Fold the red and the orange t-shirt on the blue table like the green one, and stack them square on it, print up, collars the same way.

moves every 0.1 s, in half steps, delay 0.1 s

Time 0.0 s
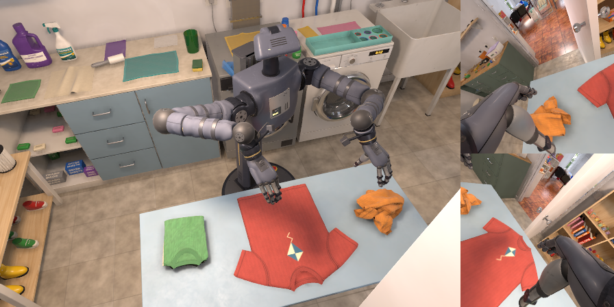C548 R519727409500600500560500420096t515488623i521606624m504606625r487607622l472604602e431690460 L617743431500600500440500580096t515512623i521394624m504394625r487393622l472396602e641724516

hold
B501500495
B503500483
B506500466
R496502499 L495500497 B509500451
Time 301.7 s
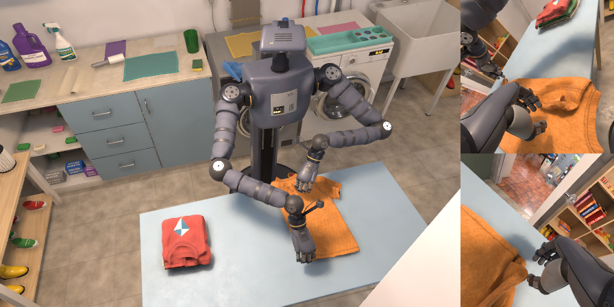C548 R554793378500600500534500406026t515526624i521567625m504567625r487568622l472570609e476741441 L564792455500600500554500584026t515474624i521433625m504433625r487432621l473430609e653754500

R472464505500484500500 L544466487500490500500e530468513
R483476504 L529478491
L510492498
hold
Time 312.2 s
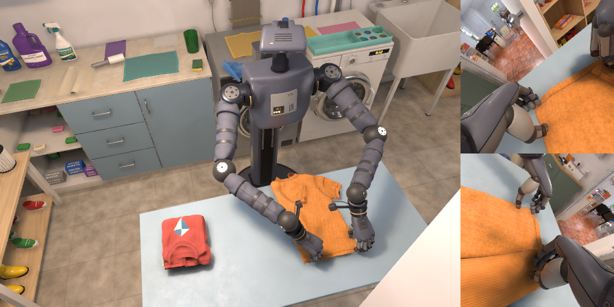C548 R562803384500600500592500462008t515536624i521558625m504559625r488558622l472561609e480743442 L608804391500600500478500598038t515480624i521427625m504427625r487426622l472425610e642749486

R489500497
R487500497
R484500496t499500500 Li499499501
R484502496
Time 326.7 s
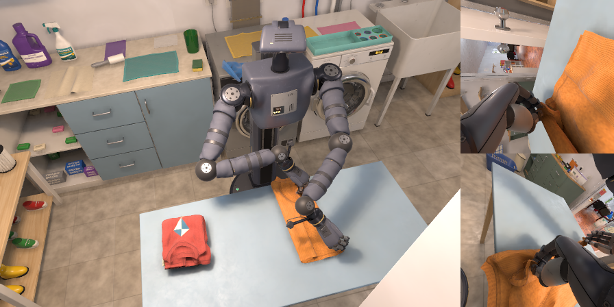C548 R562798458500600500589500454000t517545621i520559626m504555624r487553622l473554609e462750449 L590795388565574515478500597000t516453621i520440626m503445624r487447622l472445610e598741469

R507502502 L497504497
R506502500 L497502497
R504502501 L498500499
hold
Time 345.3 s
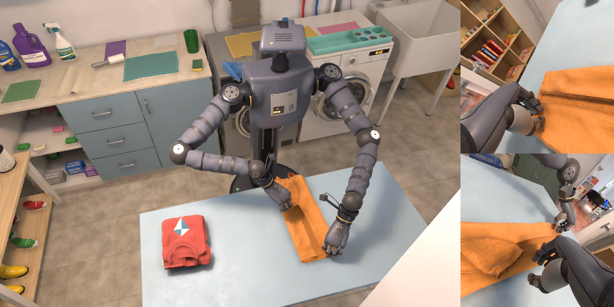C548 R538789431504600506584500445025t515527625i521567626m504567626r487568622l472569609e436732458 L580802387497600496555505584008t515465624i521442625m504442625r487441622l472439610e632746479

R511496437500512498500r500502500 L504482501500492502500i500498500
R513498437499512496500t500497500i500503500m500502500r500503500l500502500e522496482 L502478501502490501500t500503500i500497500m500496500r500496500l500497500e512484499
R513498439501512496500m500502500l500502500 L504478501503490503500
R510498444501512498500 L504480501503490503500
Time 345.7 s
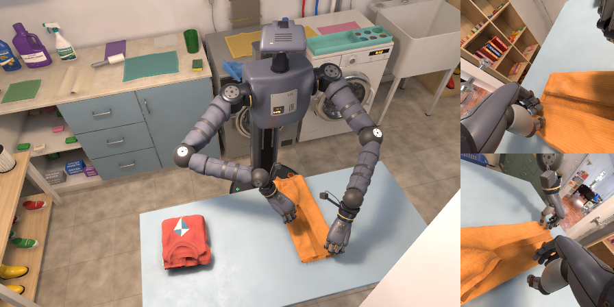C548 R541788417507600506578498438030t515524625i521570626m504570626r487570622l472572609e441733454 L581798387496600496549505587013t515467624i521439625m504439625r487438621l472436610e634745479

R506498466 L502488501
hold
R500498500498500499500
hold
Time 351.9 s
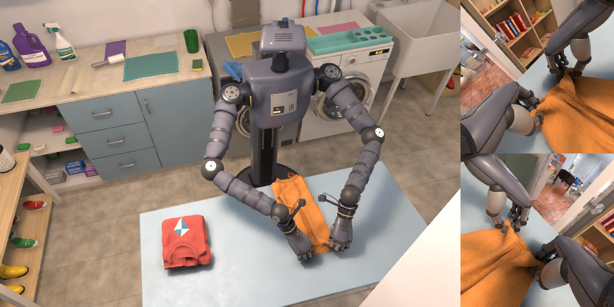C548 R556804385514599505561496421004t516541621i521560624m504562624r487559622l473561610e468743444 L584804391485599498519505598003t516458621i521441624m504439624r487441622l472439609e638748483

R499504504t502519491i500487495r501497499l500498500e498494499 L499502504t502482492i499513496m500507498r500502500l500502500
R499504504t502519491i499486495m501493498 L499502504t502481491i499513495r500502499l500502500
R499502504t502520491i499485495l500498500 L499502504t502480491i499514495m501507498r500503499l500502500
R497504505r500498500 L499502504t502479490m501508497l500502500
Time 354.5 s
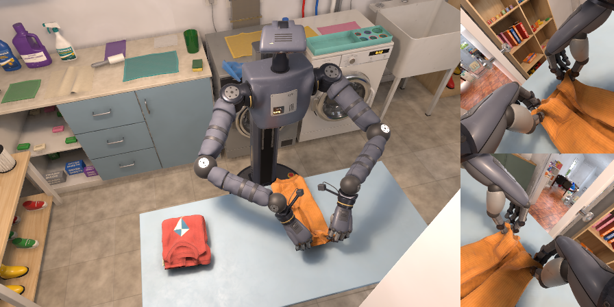C548 R555794390517599501561491421001t517542623i520559626m504557625r487552622l472554610e461739445 L583793396484599494521510597001t517457622i522441626m504441625r488447622l472446609e645746487

R494472526495500497500l501499500 L494472526496500501500
R493474529497500497500r500499500 L492474527494500501500
R493476529497500495500 L493476529494500501500
R491476529495500495500m500491496 L493476529494500501500
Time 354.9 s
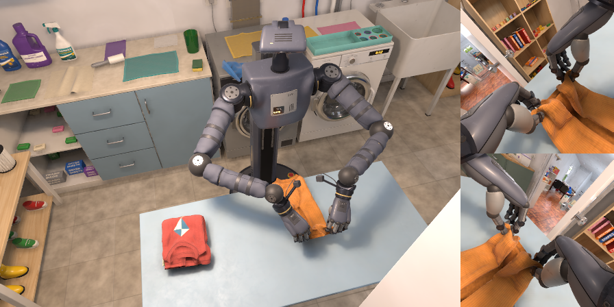C548 R554787396520598498561486422001t517542623i520559626m504557625r487552622l473553610e455738447 L581787403484598489521514597001t517457622i522441626m504441625r488447622l472446609e649746491

R491480529495500497500 L493478529494500501500e518494514
R493482529497500497500 L493482529496502501500
R493484529497500497500i500480492e480492509 L493484529496502501500
R493484529 L493486531496500501500
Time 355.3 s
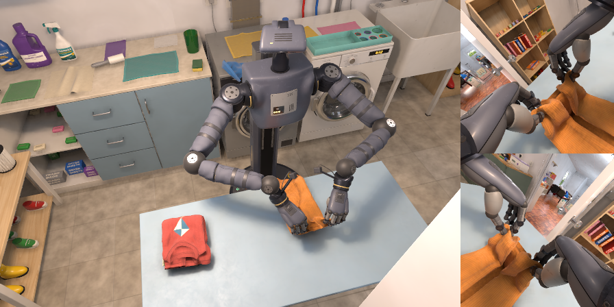C548 R552783402522597495560482422001t517542623i520559626m504557625r487552622l473553610e451738449 L580783408483597486521518596001t517457622i522441626m504441625r488447622l472446609e652745493

R493486531498500499500 L493486531496500501500
R494486533497498497500r500499499 L491486531496502501500
R492488533497498497500m501491496 L492488533496502501500
R489488532 L492488533m501510496
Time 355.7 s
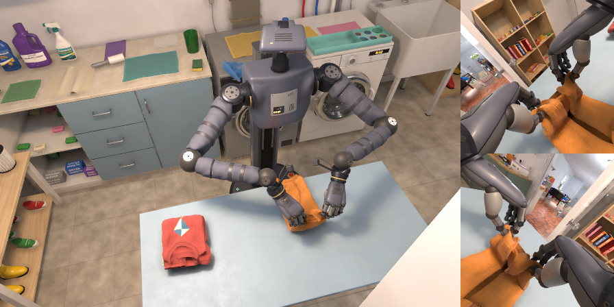C548 R550780409524597492560479423001t518542623i524559626m504557625r487552622l473553610e445737452 L578780415482597482522521595001t517457622i522440626m504441625r488447622l472446609e656746497

R492490533498498499500 L492490533496500501500
R492492533 L492492533
R492496535498498499500 L492496533498502500500l500501500
R492498533 L492498533498502500500
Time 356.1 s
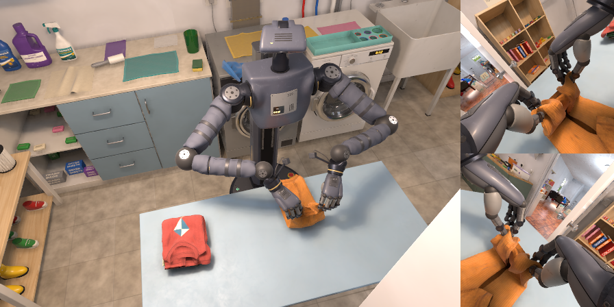C548 R548778416525596491561477424001t518542623i524559626m504557625r487552622l473553610e442737455 L576778422481596480522524595001t517457622i522441626m505441626r488447622l472446610e657747500

R492502533498498499500 L492502535498502500500
R490504535 L490504535498502500500
R491506537498498499500 L490506535498502500500e508506515
R491510537 L490508535498502500500e510506516
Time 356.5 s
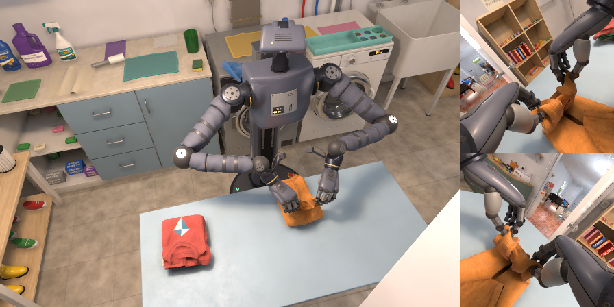C548 R547779423526596490561475425001t518542623i524559626m504557625r487552622l473553610e439738457 L574779429481596479523525594001t517457622i522441626m505441626r488447622l472447609e659749503

R490512535500498498500 L491512537498502500500e508510516
R490514535500498498500e485502514 L491514537498502500500
R492514535498498499500 L492514535498502500500
R492512533 L492514533
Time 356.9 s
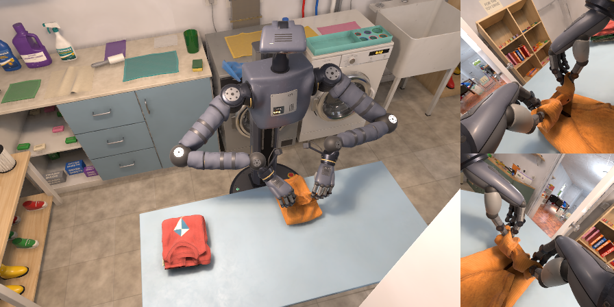C548 R545781430528595489562473426001t518542623i524559626m504557625r487552622l473553610e436739461 L572781437480595478524527593001t517457622i522441626m505441626r488447622l472447609e660751506

R492514533500498500500t501526488 L491514531500502500500
R491514531 L493514529500504500500
R493514529500498500500 L495514528
R494516526500498500500m500490496r500498500l500499500 L495516528
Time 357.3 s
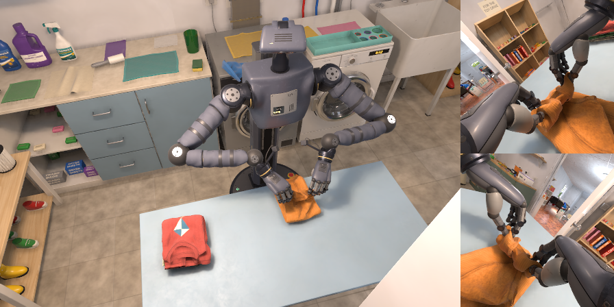C548 R543784437528595488563473427001t519542623i524559626m504557625r487552622l473553610e433741464 L571784443480595478526527593001t517457622i522441626m505441626r488447622l472447609e661754510

R494516526500496500500t500526487 L494516526500502500500
R494516524 L494516524
R493516522i496479492 L494518524500502500500
R494518524500498500500 L496518524500502500500
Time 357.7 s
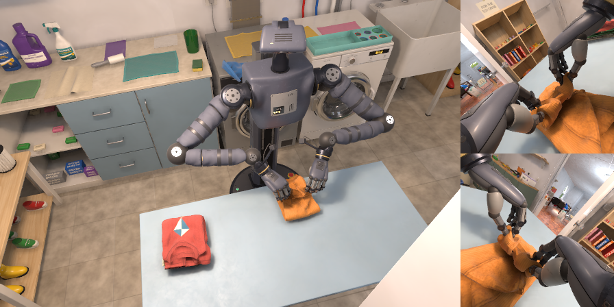C548 R542788443528595489564473428001t518542623i524559626m504557626r487551622l473552610e431743467 L569787449479595478527527592001t517457622i522441626m505441626r488448622l472447609e661756513

R493520522 L496520524
R495520522t501527486i497479491m501490495l500499500 L495520522500502500500
R495520520500498500500r501498500 L495520520
R496516516 L496516516500502500500i498519492
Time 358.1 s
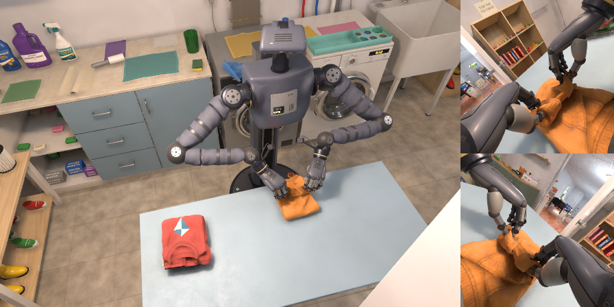C548 R540792448528595489565473429001t517542623i519559627m504556626r487550622l473551610e430745470 L568792454479595478528527592001t517457622i522440626m505442626r488448622l472447609e661760517

hold
hold
hold
hold
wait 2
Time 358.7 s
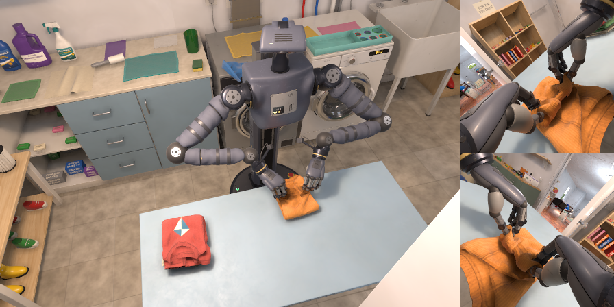C548 R540793449528595489565473429001t516542623i518559626m504556626r488549622l473551610e429746471 L568793455479595478529527592001t516457622i520440626m505442626r488448622l472447609e661760518

R500500498
hold
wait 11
R496502501 L504502501
R492504502502502501500 L507506504502498500500
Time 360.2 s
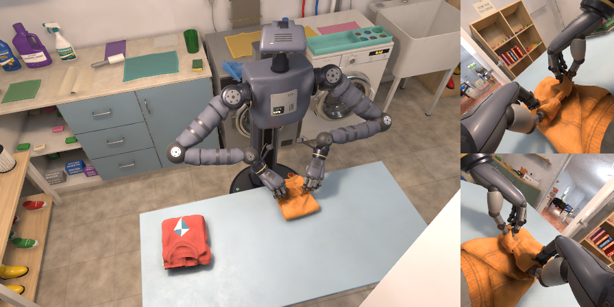C548 R540793448528595489565473429001t516542623i518559626m504556626r488549622l473551610e429746471 L568793455479595478529527592001t516457622i520440626m505442626r488448622l472447609e661760518

R490506502 L507506504504496499500
R492506502503502503500 L505506505504496499500
R494506501505504503500 L505504505504498499500e503492497
R494504501505504503500 L505504505506498499500
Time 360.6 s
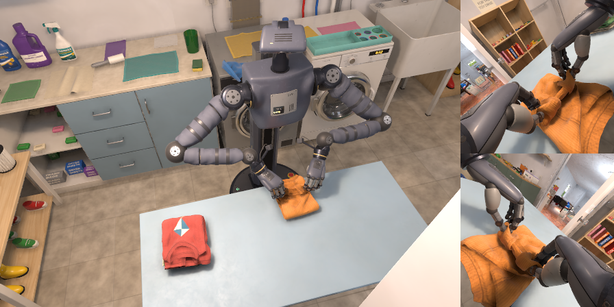C548 R538795449527596491564476427001t516542623i518559626m504556625r488549622l473551610e429745471 L569795456480596480527525593001t516457622i520440626m505441626r488447622l472447609e661760519

R494502501503502505500 L505504503506498499500
R494502501503502505500t503527487r500500499 L503502503506498499500t502479490i500517494
R497502503505502505500t501520492i502483494m501492497r500501499l500502500 L503500503507498496500t501484493i500515495m500508496
R499500502506502507500t500506498i502492497m500498499r500506500l499506500 L501500504507498496500t501486494i500514495m500507497
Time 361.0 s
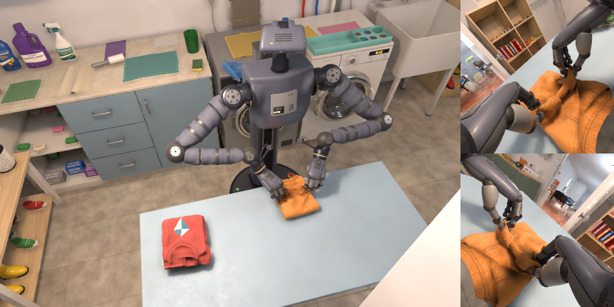C548 R537795450524597494564479426001t516542623i518559626m504556625r488550622l473551610e429745471 L570795457481597484526521594001t517457622i521440626m505441626r488447622l472447609e661759518

R499500502504502509500t498495501i502498499m500501500r500507500l499508500 L501502504507498494500t500491496i500511496m500506497r500499499l500498500
R499500504504502509500t497493501i500500499m500503500r500508500l500505500 L499500504509498494500t499501500i500504498m499501498r500495500l500495500
R499500504504502509500t497492500i500502499m500504499r500506500l500506500 L499500504509498494500t498508501i500499499m499499499r500493500l501494500
R499498504506502509500t498494500e514494482 L499498502509498494500t498510502i499497500m500497500r500492500l501493500
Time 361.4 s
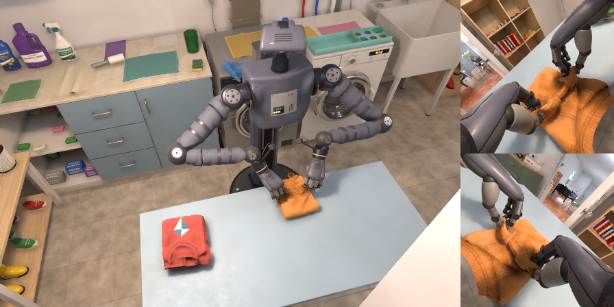C548 R537796450517599497564487424009t515535625i521559626m504559626r488559622l472559610e431745468 L570796458485598490525513596005t516461623i521442625m504441625r488443622l472442609e660759514

R501498504506500509500t500495500i500504500m500504500r500505500l500506500 L499498502511498493500t499511501i499495500m500495500r500494500l500494500
R503498503507500511500i500504500m500504500r500504500l500505500 L497498503511500493500i500495500r500495500l500493500
R501498504507500511500t501497500i500504500m500504500r500505500l500505500 L497498505511500493500i500496500m500496500r500496500l500494500
R501496504506500509500t500497500i500503500m500503500r500504500l500504500 L497496505509500494500t500502500i500497500m500497500r500496500l500495500
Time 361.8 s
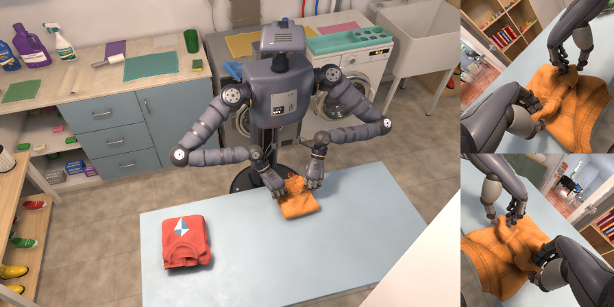C548 R536795451511599502564494423018t515530624i521563625m504563625r488563622l472565610e434744465 L570795459490599497525506597020t515471624i521436625m504436625r488437622l473435609e658758510

R501494504504500507500i500503500m500503500 L499494502507500494500
R499492502503500505500 L499492502505500497500
R500488502501500504500i500501500m500501500 L500488500
R500482500500500502500 L502482500
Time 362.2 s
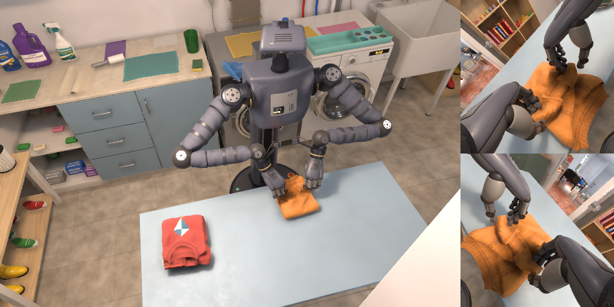C548 R536794452505600505564500423024t515528624i521567625m504567625r488567622l472568610e437744462 L570794460493600502525500597023t515472624i521434625m504434625r488433622l473431609e656757506

R500474498500498500500 L501474498500502500500
R499470494 L503470497
R500474494500498500500 L503474495500502500500
R500482494 L502482493
